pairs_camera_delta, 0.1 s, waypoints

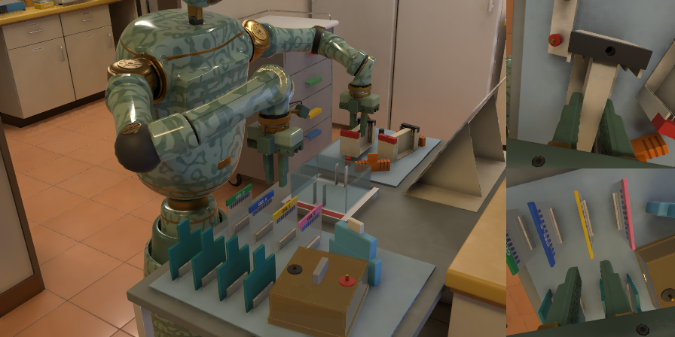R 50 23 1186, 5 90 43, 82 21 -53, 22. L 325 -114 1698, 4 90 43, 82 22 -53, 20. Base. Camera 725, -5 -90 -43

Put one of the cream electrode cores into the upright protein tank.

R: position x=+0 y=+0 z=+0 rotation rx=+0.0 ry=-0.5 rz=-0.3 | L: position x=-11 y=-31 z=-32 rotation rx=+0.2 ry=-0.1 rz=-0.2 grip=-19 | base forward=+0 left=+0 turn_left=+0.0
